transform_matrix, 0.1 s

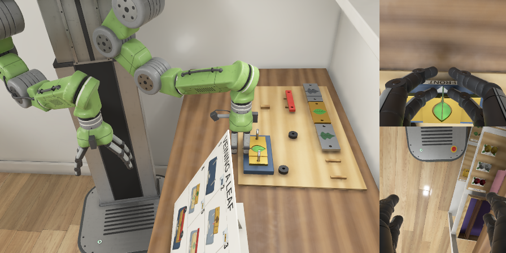R 316 38 92, 0 0 -100, 0 100 0, 126, tips 18 -74 147, 18 74 147, -18 74 147, -18 -74 147. L 267 452 43, 0 0 -100, -97 23 0, 15, tips 18 16 146, 18 -16 147, -18 -16 146, -18 16 146. Base. Camera 1057 242 755, -79 6 -61, 12 99 -7
right matrix: -1.000 0.000 -0.002 0.316 0.000 1.000 -0.001 0.038 0.002 -0.001 -1.000 0.092; gripper: 0.126; thumb: 0.018 -0.074 0.147; index: 0.018 0.074 0.147; middle: -0.018 0.074 0.147; ring: -0.018 -0.074 0.147
left matrix: -0.234 -0.972 0.001 0.267 -0.972 0.234 -0.002 0.452 0.001 -0.001 -1.000 0.043; gripper: 0.015; thumb: 0.018 0.016 0.146; index: 0.018 -0.016 0.147; middle: -0.018 -0.016 0.146; ring: -0.018 0.016 0.146
base: 0.000 0.000 0.000

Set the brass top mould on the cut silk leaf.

right matrix: -1.000 0.000 -0.001 0.316 0.000 1.000 -0.001 0.038 0.001 -0.001 -1.000 0.092
left matrix: -0.234 -0.972 0.001 0.267 -0.972 0.234 -0.002 0.452 0.002 -0.001 -1.000 0.054; gripper: 0.023; thumb: 0.018 0.022 0.146; index: 0.018 -0.022 0.147; middle: -0.018 -0.022 0.146; ring: -0.018 0.022 0.146
